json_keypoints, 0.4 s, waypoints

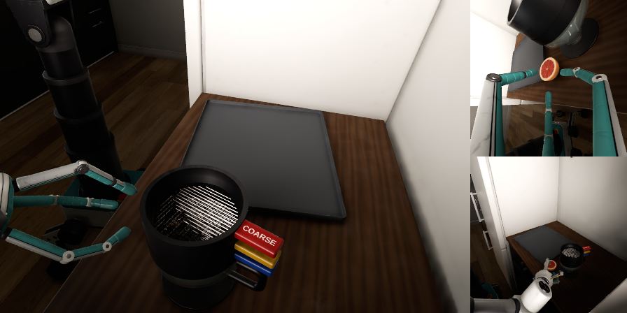R 356 -505 78, 68 50 -53, -42 -33 -85, 59, tips 0 -36 199, 30 18 199, -31 18 199. Base. Camera 541 -793 440, -2 77 -63, 100 7 5
{"arm": {"points": [274.7, -565.2, 142.1, 372.9, -492.0, 111.4, 339.8, -517.6, 45.0], "thumb": [0.0, -35.7, 199.4], "index": [30.5, 17.7, 199.5], "middle": [-31.2, 18.0, 199.2]}, "base": [0.0, 0.0, 0.000]}

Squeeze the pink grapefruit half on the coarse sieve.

{"arm": {"points": [273.3, -564.2, 121.9, 372.5, -492.1, 91.7, 338.4, -516.5, 24.7], "thumb": [0.0, -35.9, 199.4], "index": [30.8, 17.9, 199.5], "middle": [-31.5, 18.2, 199.2]}, "base": [0.0, 0.1, 0.000]}
